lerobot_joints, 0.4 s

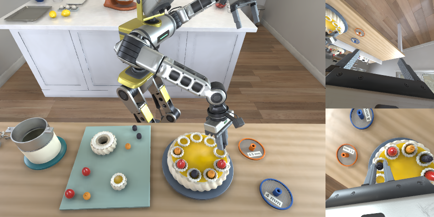R joints -52 140 31 79 -68 50 39, 584 -365 118, 36 -10 -93, -25 -97 0, 20. L joints 125 38 -81 96 -82 85 -142, 481 105 385, 56 -26 -79, 42 91 0, 110. Torso joints 372. Camera 599 -831 692, -36 62 -70, 86 51 1
{"right_j1.pos": -51.7, "right_j2.pos": 139.6, "right_j3.pos": 31.0, "right_j4.pos": 79.3, "right_j5.pos": -68.4, "right_j6.pos": 50.2, "right_j7.pos": 38.8, "right_grip.pos": 18, "left_j1.pos": 124.7, "left_j2.pos": 38.0, "left_j3.pos": -81.3, "left_j4.pos": 96.1, "left_j5.pos": -81.9, "left_j6.pos": 85.4, "left_j7.pos": -141.7, "left_grip.pos": 100, "t1.pos": 371.7}

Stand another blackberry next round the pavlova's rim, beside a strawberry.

{"right_j1.pos": -54.3, "right_j2.pos": 140.0, "right_j3.pos": 30.0, "right_j4.pos": 79.7, "right_j5.pos": -69.6, "right_j6.pos": 46.7, "right_j7.pos": 40.3, "right_grip.pos": 17, "left_j1.pos": 124.7, "left_j2.pos": 38.0, "left_j3.pos": -81.3, "left_j4.pos": 96.1, "left_j5.pos": -81.9, "left_j6.pos": 85.4, "left_j7.pos": -141.7, "left_grip.pos": 100, "t1.pos": 371.7}
